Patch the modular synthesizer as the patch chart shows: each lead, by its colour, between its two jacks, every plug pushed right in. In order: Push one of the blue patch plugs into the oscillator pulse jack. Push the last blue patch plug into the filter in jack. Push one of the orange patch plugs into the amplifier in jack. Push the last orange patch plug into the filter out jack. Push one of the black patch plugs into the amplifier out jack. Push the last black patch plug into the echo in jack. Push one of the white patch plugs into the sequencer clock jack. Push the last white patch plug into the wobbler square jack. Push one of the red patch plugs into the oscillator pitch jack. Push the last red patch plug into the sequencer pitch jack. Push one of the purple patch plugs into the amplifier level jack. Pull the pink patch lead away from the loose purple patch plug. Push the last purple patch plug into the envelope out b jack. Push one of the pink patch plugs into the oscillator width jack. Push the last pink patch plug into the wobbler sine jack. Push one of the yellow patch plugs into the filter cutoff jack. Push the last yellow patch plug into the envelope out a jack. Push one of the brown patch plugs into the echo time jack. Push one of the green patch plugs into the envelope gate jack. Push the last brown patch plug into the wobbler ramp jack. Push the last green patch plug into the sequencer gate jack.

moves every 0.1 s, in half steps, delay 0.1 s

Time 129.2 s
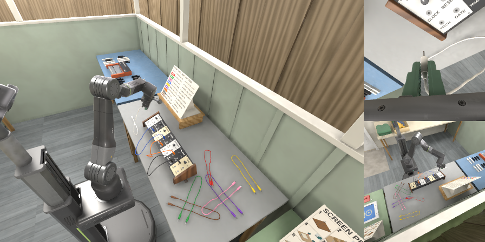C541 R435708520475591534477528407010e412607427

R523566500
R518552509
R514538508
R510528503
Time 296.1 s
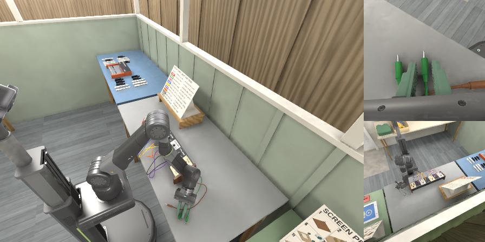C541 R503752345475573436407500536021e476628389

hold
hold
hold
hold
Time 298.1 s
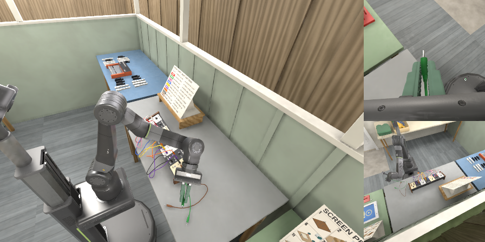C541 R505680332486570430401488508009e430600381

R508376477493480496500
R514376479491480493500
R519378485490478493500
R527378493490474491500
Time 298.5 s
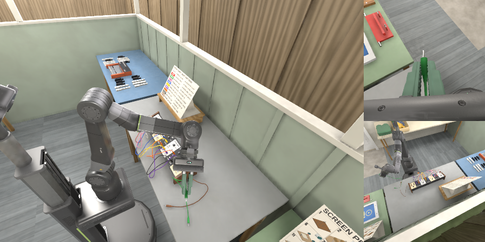C541 R508656328497567426400491496009e421598380

R536380504489472488500
R548386520489468488500
R563396534489464488500
R575410550491460489500
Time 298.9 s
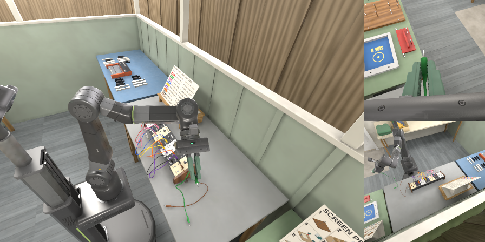C541 R516630328518561423403497475009e415597380

R584426563491458489500
R587440574493458490500
R589452581493458490500
R590466588494458492500
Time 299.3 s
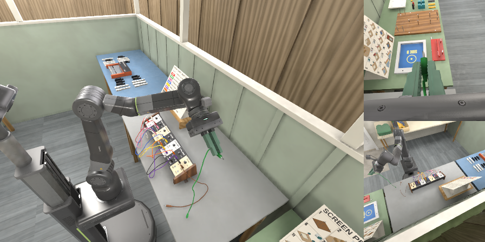C541 R534613341545554429415501448009e418597382

R587476591494460492500
R584484594493462494500
R578492599493462494500
R573506604495462496500
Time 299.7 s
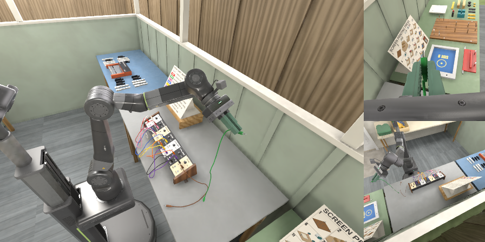C541 R555606363569547444437501423009e428600387

R566518604496464501500
R557532606495466505500
R546546609495468509500
R534560607497470512500
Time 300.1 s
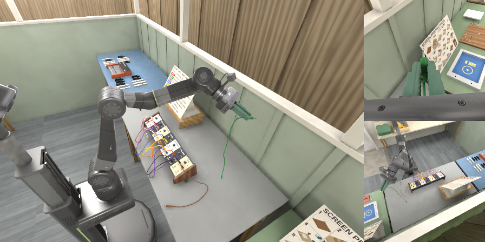C541 R569611386580546462459496409009e435603392

R525570605498470516500
R512580599496472520500
R502586596496474520500
R493588592496476522500
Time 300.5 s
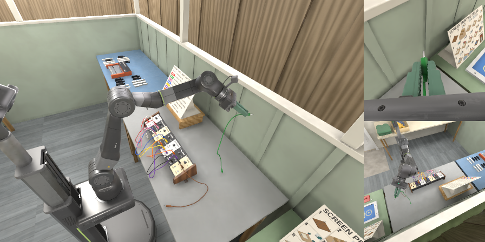C541 R574625406580554476478490403009e439605397

R486592587495476524500
R476594585495478526500
R467594580497478526500
R454594574496478528500
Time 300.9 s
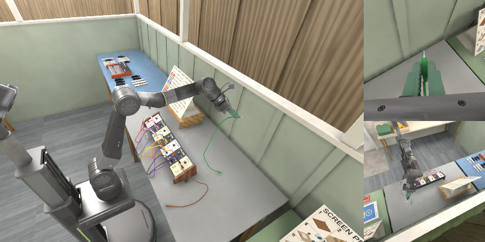C541 R572645426573567487497484401009e442607403

R442592567493480531500
R426588556492480535500
R414584546494482538500
R399574534494484538500
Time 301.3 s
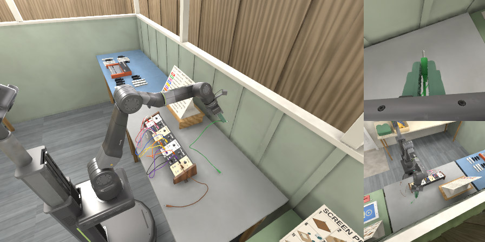C541 R560666441557582494517481403009e442609408

R389568525493486540500
R380558512492490542500
R376552505492492543500
R375546500492494543500
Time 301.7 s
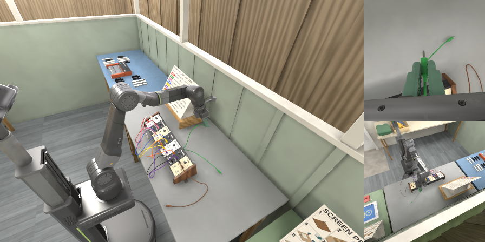C541 R536682447532595494532484407009e437607409

R374544498492496543500
R373540495494498544500
R371540493494500544500
R374546496494500544500
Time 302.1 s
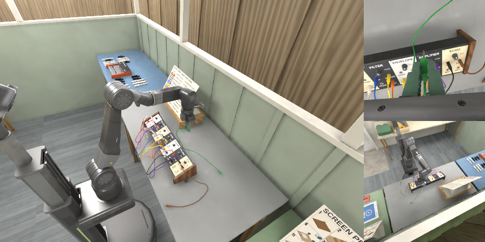C541 R509692447501599490540490409009e432605409

R382552498494502542500
R394560501498502537500
R412566504500502531500
R446570508500502523500
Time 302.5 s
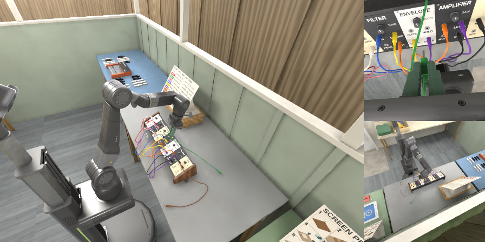C541 R481706448468594486541501409009e432606412

R481570509499502512500
R506562508
R519550507
R517538507
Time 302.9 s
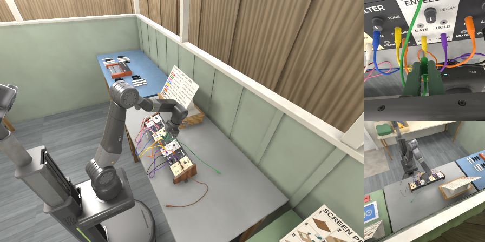C541 R477719450460591486540503409009e437610418

R507526504
R502514501
hold
hold
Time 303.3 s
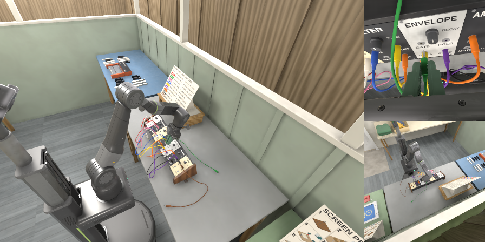C541 R479725451461591486540503408009e441613421

hold
hold
hold
hold
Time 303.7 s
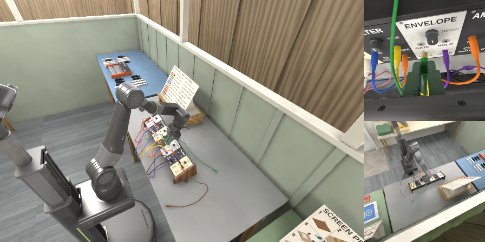C541 R480725451461591486540503408009e441613421

hold
R498498499
R495500503
R496504505
R499508502
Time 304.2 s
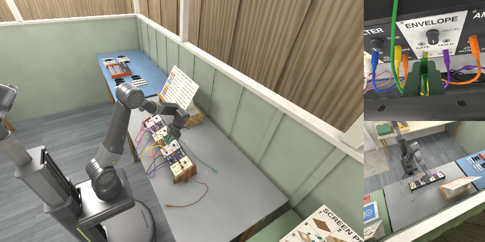C541 R479725451461591486540503408009e441613421

R502510501502500501500
R502510501
R504508501
R504508501
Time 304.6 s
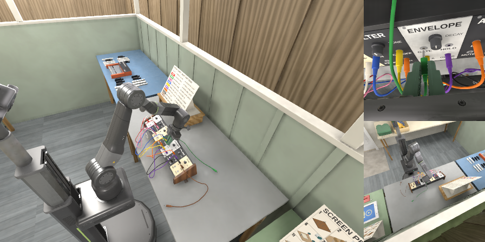C541 R480728452460591486540504409009e442614422

R502510501
R502510501
R502512501
R502514501
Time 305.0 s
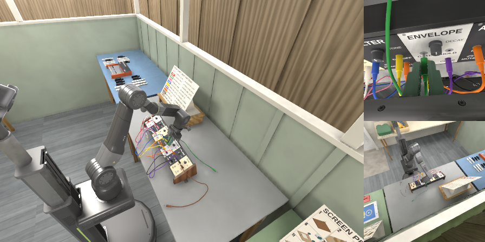C541 R481729452460591486540504409009e443616424

R501514502
R503516503
R503516503
R502510501
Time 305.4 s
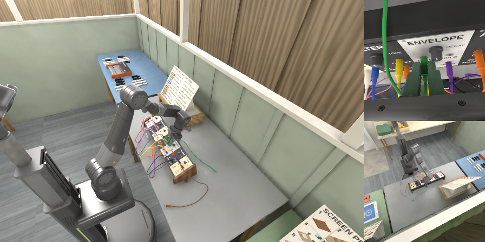C541 R481731453460591486540504409009e445617425

hold
hold
R498504499
R496498499501500498510
R496498499501500498509
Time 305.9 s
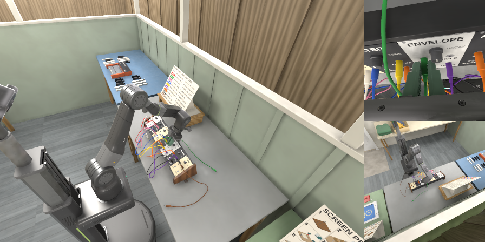C541 R481731453460591486540504409009e445617425

hold
hold
hold
hold
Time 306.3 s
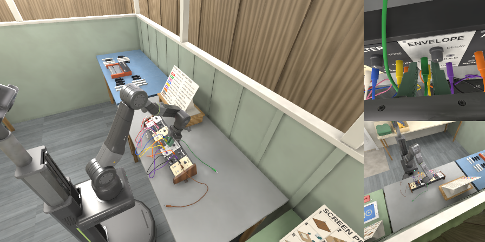C541 R481731453461591486540504409019e444616424

R501496498
R504484499
R510468503
R515450504
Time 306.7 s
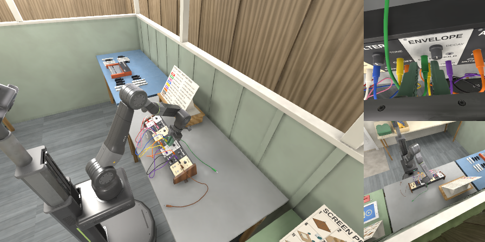C541 R482729453461591486540504409018e444616424

R516434502
R509416496499502502500
R502404486496506501508
R502416463484526500500
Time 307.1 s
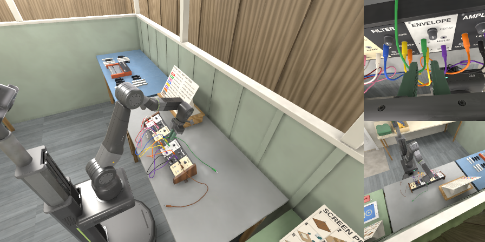C541 R485713453460591486539503408018e441612420

R506436441471546500500
R509460432466554503500
R511478430464556502500
R511492430461556499500
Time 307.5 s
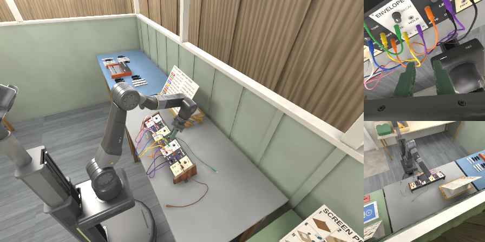C541 R487700439453587482501480402026e440609412

R509498430461556499500
R509500432461554499500
R509502432461554497500
R509504432459554497500
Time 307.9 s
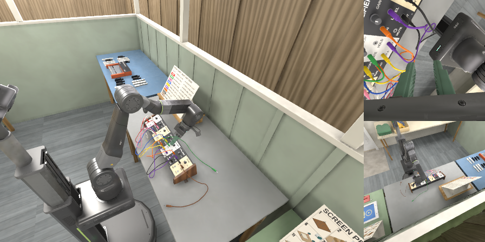C541 R489700426446582478466456417026e443609409

R509506430459554499500
R511508432459552499500
R508508434459552497500
R508510434457552496500
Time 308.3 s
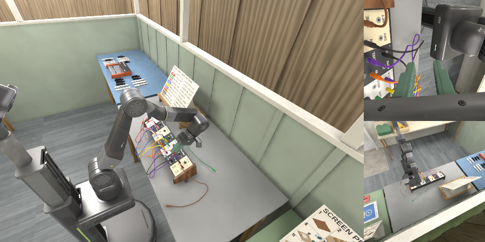C541 R491702411438575478438436454026e449611405

R508512434457552498500
R508514434457552498500
R508516434457550496500
R508520436455550496500
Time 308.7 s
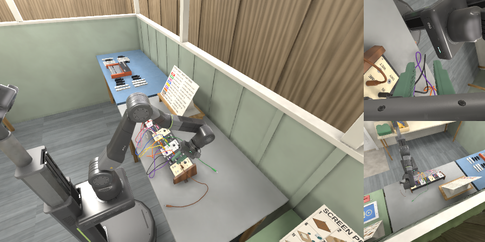C541 R494705396431570481428430504026e455614400

R509522438455550498500
R511528439457552498500
R511534439457552496500
R511538439457550496500
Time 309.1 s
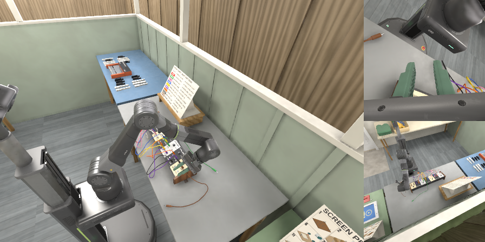C541 R496711383425565487439441553026e463618393

R511542441457550496500
R512546441457552496500
R510550443457552496500
R508552444460550495500
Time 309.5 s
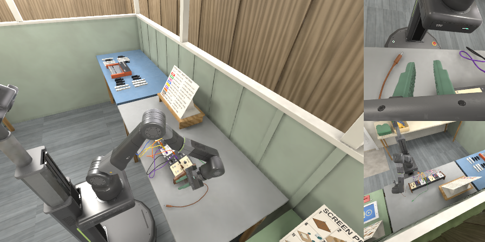C541 R499721369423564496467466588026e472624385

R504554449462548495500
R500558456466544497500
R494558463469538498500
R484552475480526498500
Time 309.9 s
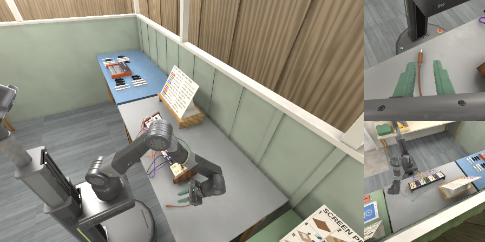C541 R500733358425565505500493600026e479631376

R479546488488514499500
R480536498
R482524503501500498500
R489510503
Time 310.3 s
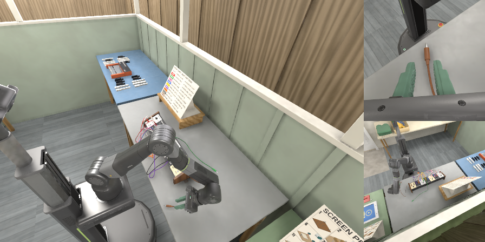C541 R496743356425566507510501600026e482635373

hold
hold
hold
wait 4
R488508505500500500495
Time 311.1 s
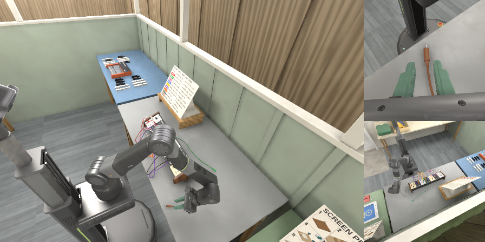C541 R496744356426567507510500600026e482635373

R479516509
R473520507
R472522504
R474522505
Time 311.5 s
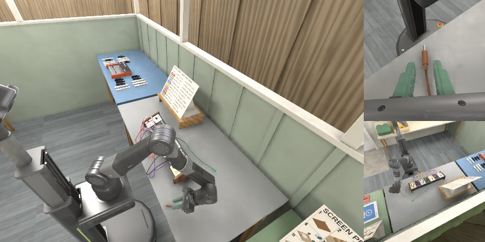C541 R492748357426566507510500600021e482635373

R478518504
R482512503
R487508501
hold
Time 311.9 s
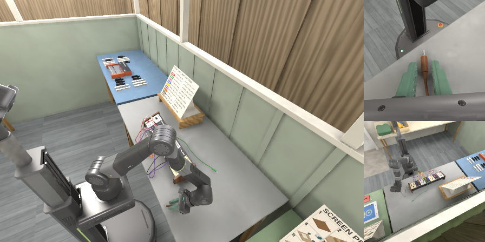C541 R488751358426566507510500600021e483636374

R496500501500500500479
hold
hold
hold
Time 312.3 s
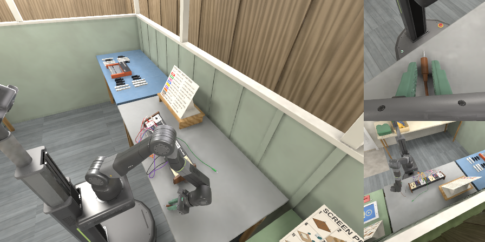C541 R487752358426566507510500600021e483636373

hold
hold
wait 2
R498482501
R498464501500498500500
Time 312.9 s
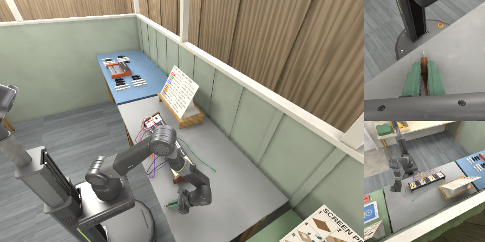C541 R487751358425566507510500600010e483636373

R494444500504492499500
R490430497509482496500
R484410498516468494500
R481396501523458494500
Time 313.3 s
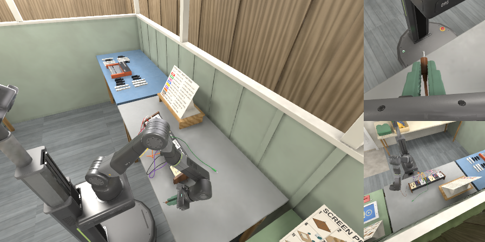C541 R486738358426568503499495600010e476628375

R479386502525452492500
R476382506525450492500
R474380511525448492500
R472382517525448492500
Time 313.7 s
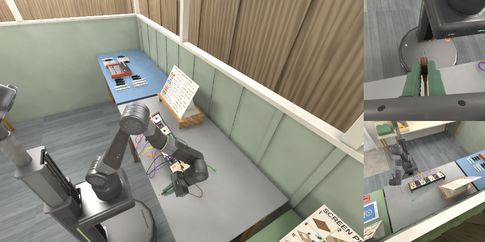C541 R481713358432573490463478590010e456612379

R470384525525450492500
R469388531525450492500
R466392540526448491500
R463398550528446489500
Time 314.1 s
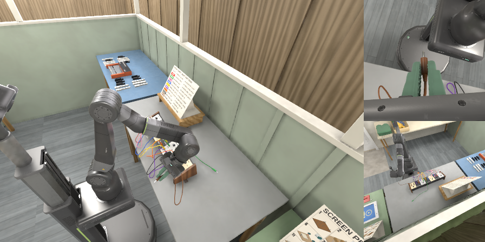C541 R475688364444580480430466563010e430600383

R458408561532446490500
R457418573533444493500
R454436583537444494500
R452456590540444497500
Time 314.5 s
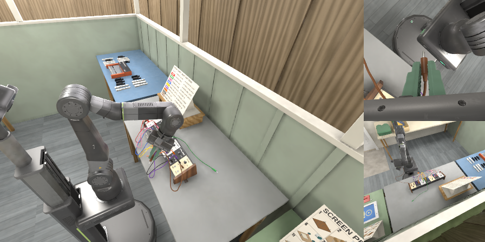C541 R466669379459589479409463519010e404595381

R451474599541444503500
R450488604539446509500
R449504608538446513500
R448518610537444517500
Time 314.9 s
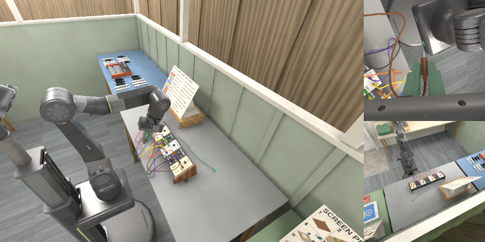C541 R455664400463592489413462469010e391596375

R452530611536444520500
R456540610533446522500
R463552608531446521500
R470560606529448516500
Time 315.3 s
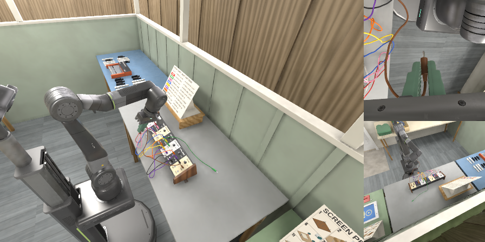C541 R445671424454588494442465427010e395595377

R483568605528448512500
R496574603529448508500
R513576601529448502500
R529578597526446495500
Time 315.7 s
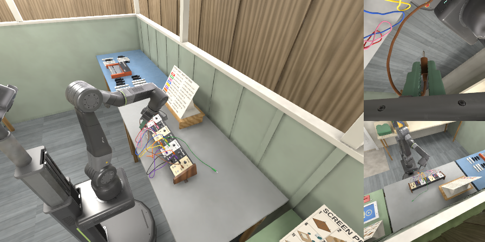C541 R442685446449586492480479404010e407596391

R542578593526444491500
R554576590526446489500
R561574579524450488500
R560574569520454489500
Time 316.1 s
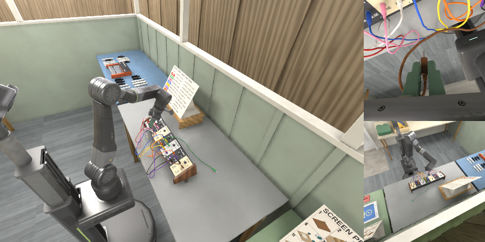C541 R453703468461591489526499403010e421604415

R552572552513468491500
R540572534508484494500
R531566517
R521556506
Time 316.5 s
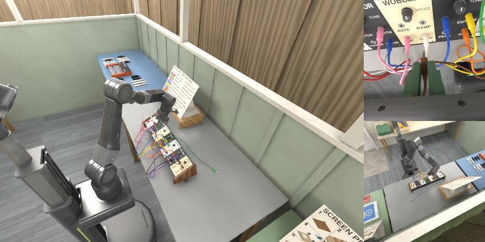C541 R462718477466593489541504409010e429611427

R513542504
R510530503
R506514502
R502504499
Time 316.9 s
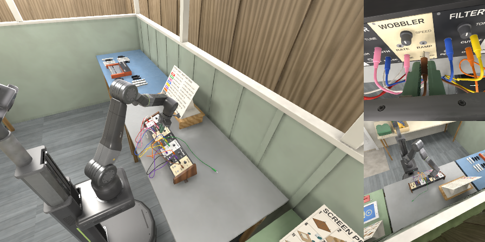C541 R465725478466593489541504409010e431614431

hold
hold
hold
hold
hold
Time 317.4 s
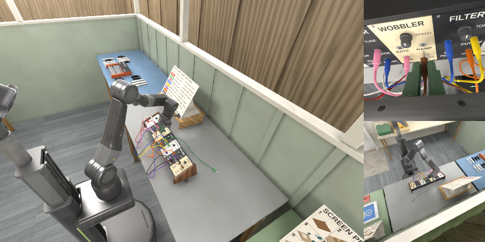C541 R465725478466594489540504409010e432615431

R501498496
hold
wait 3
R498502499
R500506500
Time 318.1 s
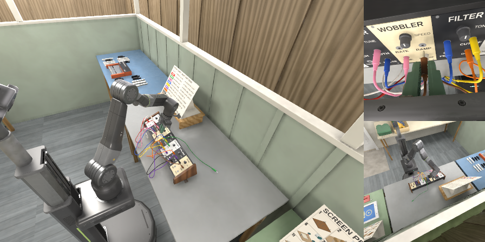C541 R465725478466594489540504409010e432615431

R502508501
R502508501
R502510501
R502510499
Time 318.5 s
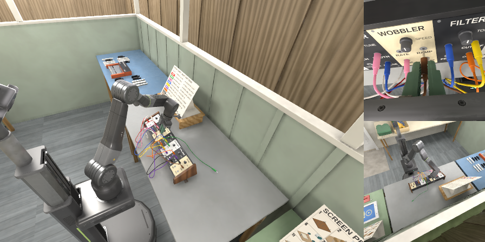C541 R466727478466594489540504409010e433616432

R504508499
R502508501
R504510501
R504514501
